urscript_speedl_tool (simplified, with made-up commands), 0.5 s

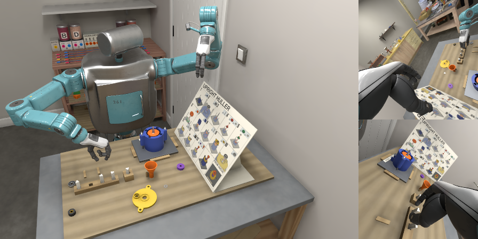R -317 756 837, 0 100 1, 99 0 15, 12, tips 15 27 123, 16 65 124, 6 44 73. L 94 432 1020, 0 100 0, 14 0 99, 68, tips 15 -5 124, 23 -88 126, 7 -88 125. Base. Camera 881, 1 55 83, 100 -1 0

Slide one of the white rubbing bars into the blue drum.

right: speedl(in_tool([-0.115, -0.171, 0.034, -0.01, -0.02, -0.58]), a=5)
right: rq_move(230)
right: set_thumb([-0.001, 0.000, -0.001])
right: set_index([-0.001, 0.001, -0.001])
right: set_middle([0.002, -0.001, 0.001])
left: speedl(in_tool([0.000, 0.000, 0.000, 0.00, 0.00, 0.00]), a=5)
left: rq_move(74)
left: set_thumb([0.000, 0.000, 0.000])
left: set_index([0.000, 0.000, 0.000])
left: set_middle([0.000, 0.000, 0.000])
set_base([0.000, 0.000, 0.000])
